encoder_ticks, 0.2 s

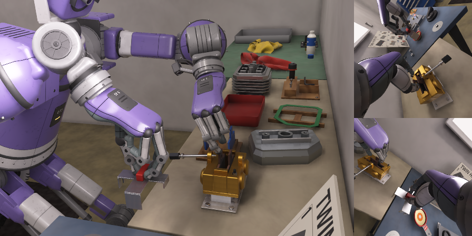R joints 20 86 35 126 -103 78 -143, 454 -358 149, 0 0 -100, 100 -4 0, 7, tips 15 36 124, 24 58 125, 6 58 125, -10 43 56. L joints 118 5 -74 83 76 -64 -23, 545 -177 112, 34 -2 -94, 4 100 0, 17, tips 15 -24 124, 15 -70 125, 6 -44 74, -10 -40 66. Torso joints 292. Base. Camera 664 -815 431, -28 88 -37, 96 28 -7
2276,3032,2444,3482,873,2941,422,7,15,36,124,24,58,125,6,58,125,-10,43,56,3396,2109,1209,2995,2911,1324,1791,17,15,-24,124,15,-70,125,6,-44,74,-10,-40,66,292,0,0,2048

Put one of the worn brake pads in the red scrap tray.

2275,3032,2443,3482,872,2940,422,0,16,49,119,23,52,123,6,51,122,-10,42,56,3395,2114,1197,3001,2910,1336,1796,17,15,-24,124,15,-69,125,6,-44,74,-10,-40,66,293,0,0,2048
